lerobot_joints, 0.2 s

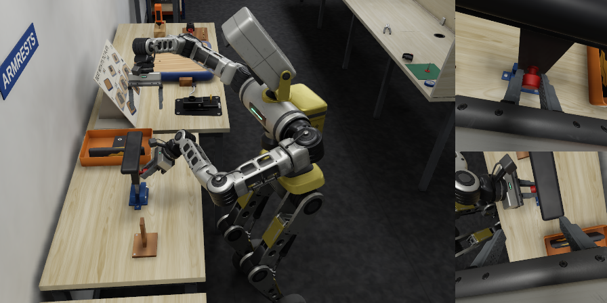R joints 114 63 -89 102 -64 89 -27, 431 -239 336, 14 37 -92, 94 -35 0, 90. L joints 72 1 -90 92 -153 77 76, 490 -132 126, 69 -25 -68, -34 -94 0, 26. Torso joints 393. Base. Camera 744 1082 1171, -34 -71 -61, -91 42 2
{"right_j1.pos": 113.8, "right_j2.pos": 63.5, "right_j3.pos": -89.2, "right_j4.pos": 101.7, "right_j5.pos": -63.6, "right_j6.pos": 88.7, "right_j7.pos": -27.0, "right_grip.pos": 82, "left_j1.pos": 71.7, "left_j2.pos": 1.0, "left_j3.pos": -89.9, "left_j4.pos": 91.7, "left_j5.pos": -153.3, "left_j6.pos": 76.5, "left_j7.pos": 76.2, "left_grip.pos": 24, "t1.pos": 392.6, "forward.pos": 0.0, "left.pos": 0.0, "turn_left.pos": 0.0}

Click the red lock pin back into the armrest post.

{"right_j1.pos": 113.8, "right_j2.pos": 63.6, "right_j3.pos": -89.2, "right_j4.pos": 101.9, "right_j5.pos": -63.6, "right_j6.pos": 88.7, "right_j7.pos": -27.0, "right_grip.pos": 82, "left_j1.pos": 71.4, "left_j2.pos": 1.5, "left_j3.pos": -90.2, "left_j4.pos": 92.8, "left_j5.pos": -154.7, "left_j6.pos": 76.4, "left_j7.pos": 76.8, "left_grip.pos": 0, "t1.pos": 392.6, "forward.pos": 0.2, "left.pos": -0.1, "turn_left.pos": 0.0}
